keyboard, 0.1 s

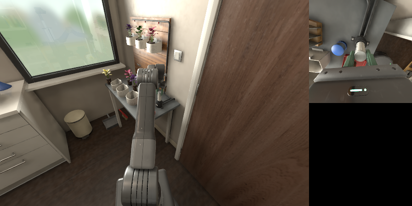R 46 567 860, 0 100 0, 86 0 -51, 35. Camera 715, 0 62 79, 100 0 0

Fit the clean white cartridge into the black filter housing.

> f14 x4
